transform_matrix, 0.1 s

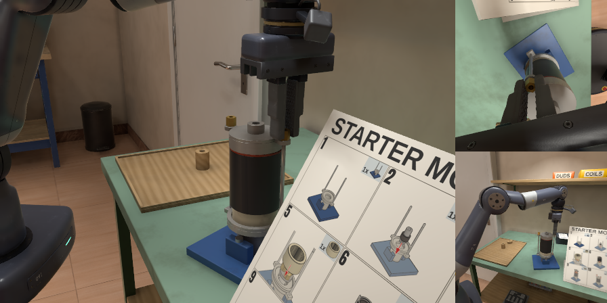R 602 -106 222, -1 0 -100, -82 -57 0, 12. Camera 577 -656 394, -9 93 -35, 100 9 -1
matrix: 0.567 -0.824 -0.006 0.602 -0.824 -0.567 0.005 -0.106 -0.007 0.003 -1.000 0.222; gripper: 0.012

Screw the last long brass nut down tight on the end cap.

matrix: 0.455 -0.890 -0.007 0.602 -0.891 -0.455 -0.004 -0.106 0.000 0.008 -1.000 0.223; gripper: 0.000
